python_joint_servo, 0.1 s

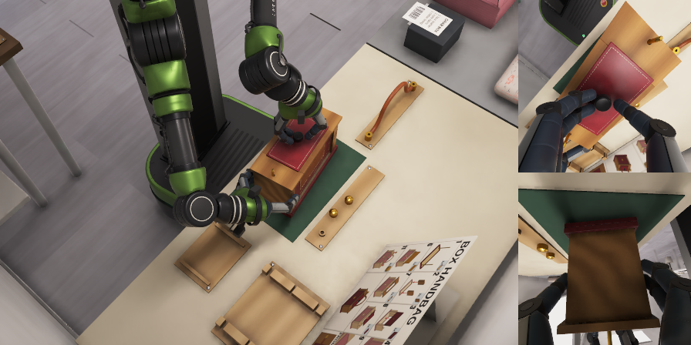R joints 46 10 48 67 -76 127, 415 -311 872, 0 81 -59, -100 0 0, 95, tips 0 -55 146, 12 56 146, -12 56 147. L joints -59 27 56 -40 -85 -84, 420 -204 955, 0 0 -100, 84 54 0, 24, tips 0 21 145, 12 -20 147, -12 -20 146. Torso joints 836. Base. Camera 763 -846 2039, -29 41 -86, 85 52 -4
right.servo_j([0.799, 0.177, 0.846, 1.168, -1.328, 2.209])
right.gripper.move(0.095)
right.move_thumb(0.000, -0.055, 0.146)
right.move_index(0.012, 0.056, 0.146)
right.move_middle(-0.012, 0.056, 0.147)
left.servo_j([-1.028, 0.469, 0.975, -0.701, -1.489, -1.465])
left.gripper.move(0.024)
left.move_thumb(0.000, 0.021, 0.145)
left.move_index(0.012, -0.020, 0.147)
left.move_middle(-0.012, -0.020, 0.146)
torso.move(0.836)
base.move(0.000, 0.000, 0.000)

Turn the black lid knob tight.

right.servo_j([0.799, 0.179, 0.843, 1.168, -1.329, 2.207])
right.gripper.move(0.080)
right.move_thumb(0.000, -0.050, 0.146)
right.move_index(0.012, 0.051, 0.147)
right.move_middle(-0.012, 0.051, 0.147)
left.servo_j([-1.028, 0.469, 0.976, -0.700, -1.490, -1.466])
left.move_thumb(0.000, 0.020, 0.145)
